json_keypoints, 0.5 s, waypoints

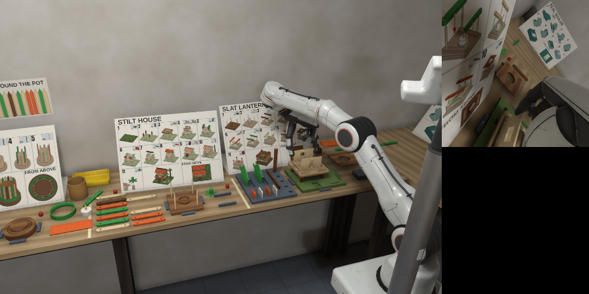R 672 53 105, -28 -1 -96, 1 -100 0, 57, tips 22 14 177, 22 121 178, 9 64 89, -15 61 80, -31 59 73. Base. Camera -592 793 871, 85 -25 -46, -29 -96 -1
{"arm": {"points": [705.1, 53.2, 220.5, 671.6, 91.2, 105.1, 672.2, 13.9, 105.3], "thumb": [22.3, 14.1, 176.6], "index": [21.9, 121.2, 178.2], "middle": [8.9, 64.2, 88.9], "ring": [-14.6, 60.7, 79.5], "little": [-31.0, 59.1, 72.5]}, "base": [0.0, 0.0, 0.000]}

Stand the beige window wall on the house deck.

{"arm": {"points": [705.3, 53.3, 215.6, 672.0, 83.6, 100.1, 672.4, 21.6, 100.4], "thumb": [22.4, 29.5, 175.6], "index": [22.6, 105.0, 177.6], "middle": [9.0, 63.4, 89.5], "ring": [-15.0, 61.2, 79.0], "little": [-30.0, 58.4, 72.5]}, "base": [0.1, 0.0, 0.000]}
